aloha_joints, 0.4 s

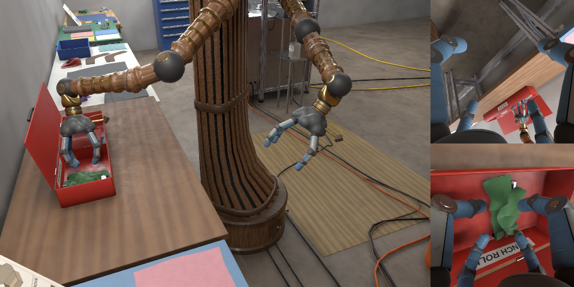R joints 97 59 87 67 -39 -95 -80, -305 -830 926, 31 -28 -91, -1 -96 30, 80, tips 0 -50 178, 50 0 179, 0 49 179, -50 0 179. L joints -49 60 -34 27 65 -75 -169, 406 -547 990, -44 -40 -81, 69 -72 -2, 160, tips 0 89 179, 90 0 179, 0 -90 179, -90 0 179. Torso joints 529. Base. Camera 643 -1505 1599, -41 76 -51, 89 46 -3
[-0.849, 1.039, -0.591, 0.471, 1.135, -1.305, -2.958, 0.82, 0.000, 0.089, 0.179, 0.090, 0.000, 0.179, 0.000, -0.090, 0.179, -0.090, 0.000, 0.179, 1.701, 1.021, 1.523, 1.171, -0.680, -1.655, -1.391, 0.41, 0.000, -0.050, 0.178, 0.050, 0.000, 0.179, 0.000, 0.049, 0.179, -0.050, 0.000, 0.179, 0.529, 0.000, 0.000, 0.000]

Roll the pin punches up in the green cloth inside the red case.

[-0.850, 1.041, -0.590, 0.467, 1.135, -1.305, -2.960, 0.82, 0.000, 0.090, 0.179, 0.090, 0.000, 0.178, 0.000, -0.089, 0.178, -0.090, 0.000, 0.178, 1.747, 1.018, 1.549, 1.126, -0.638, -1.666, -1.418, 0.41, 0.000, -0.050, 0.179, 0.050, -0.001, 0.179, 0.000, 0.050, 0.179, -0.050, 0.000, 0.179, 0.529, 0.000, 0.000, 0.000]
